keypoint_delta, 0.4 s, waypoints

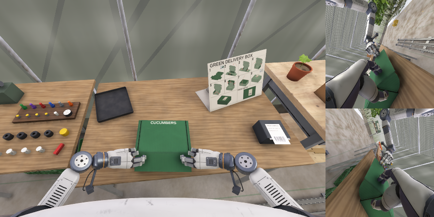R 126 648 210, -42 76 50, -91 -35 -23, 56, tips 15 11 124, 24 83 126, 6 82 125, -10 41 66, -21 39 59. L -123 648 210, 40 78 48, -92 33 22, 56, tips 15 -12 125, 24 -83 126, 6 -83 125, -10 -40 66, -22 -39 60. Base. Head 0 53. Camera 1523, 0 79 61, 100 0 0

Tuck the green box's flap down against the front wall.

R460489484579490507575532533t500501499i501494499m500501500r500500500l499500500 L543448526427524432430560464t500500500i500501500m500500501r500500500l500500500 B500500500
